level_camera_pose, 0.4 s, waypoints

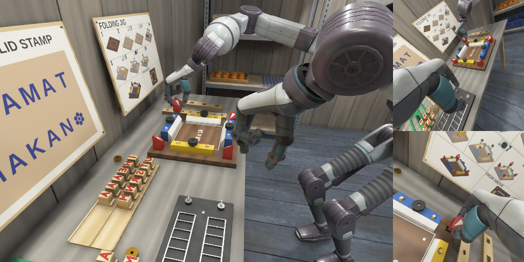R -79 386 917, -1 100 0, -98 -1 20, 14, tips 21 33 153, 23 79 154, 9 55 79. L 127 267 378, 0 100 0, 62 0 -78, 26, tips 22 -26 153, 22 -90 155, 9 -54 93. Camera 479, 1 50 87, 100 -1 0
R480596479499600500402499520014t500500500i500500500m500500500 L532567345500600500562500422026t500500500i500500500m500500500

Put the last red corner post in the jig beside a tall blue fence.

R480599478499600500402499520000t502521494i503478493m500499501
